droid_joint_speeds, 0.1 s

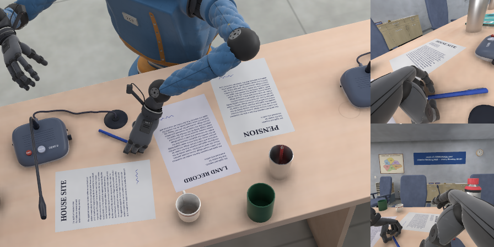R joints 74 32 -28 102 -96 65 -152, 615 -81 231, -7 74 -67, 83 42 37, 96, tips 17 -13 122, 29 106 124, 6 107 125, -18 107 121. L joints -41 134 37 120 -130 39 -57, 591 205 1, 5 -41 -91, -95 -31 9, 5, tips 17 -31 107, 25 -60 109, 6 -44 75, -13 -40 67. Torso joints 172. Camera 1421 986 1602, -49 -34 -80, -50 86 -5

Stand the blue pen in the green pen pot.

[0.00, 0.00, 0.00, 0.00, 0.00, 0.00, 0.00, 0.00, 0.000, 0.000, 0.000, 0.000, 0.000, 0.000, 0.000, 0.000, 0.000, 0.000, 0.000, 0.000, 0.00, 0.00, 0.00, 0.00, 0.00, 0.00, 0.00, 0.98, 0.001, -0.013, 0.001, -0.001, 0.014, 0.000, 0.000, 0.000, 0.000, 0.000, 0.000, 0.000, 0.000]
